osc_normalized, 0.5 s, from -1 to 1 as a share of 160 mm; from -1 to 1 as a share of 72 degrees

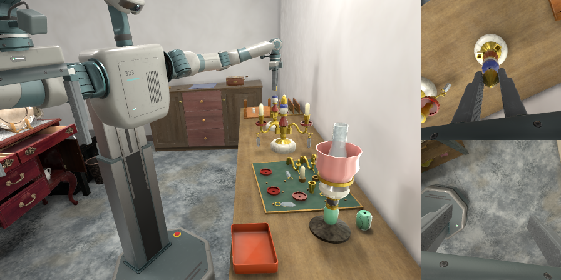R 454 -477 442, 0 0 -100, 0 -100 0, 128. L 261 900 276, 0 0 -100, -17 99 0, 25. Base. Camera 928 -608 594, -59 72 -37, 79 60 -9

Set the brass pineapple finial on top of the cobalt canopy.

[0.000, 0.000, 0.000, 0.000, 0.000, 0.000, -1.00, -0.002, 0.000, -0.121, 0.000, 0.001, 0.007, 1.00, 0.000, 0.000, 0.000]
